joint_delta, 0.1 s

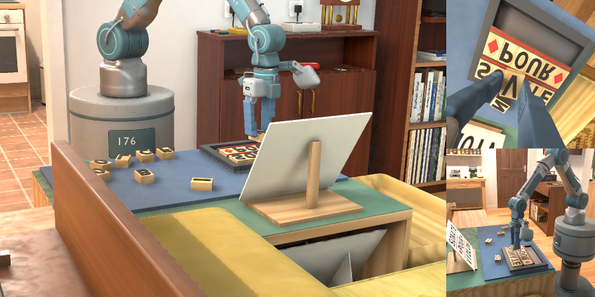R joints -30 37 99 0 43 14, 521 289 94, 1 1 -100, -28 96 1, 33. Torso joints 65. Base. Camera 2029 -358 515, -91 32 -28, 33 94 2

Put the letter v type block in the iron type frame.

R510438624494444544490 B500500500
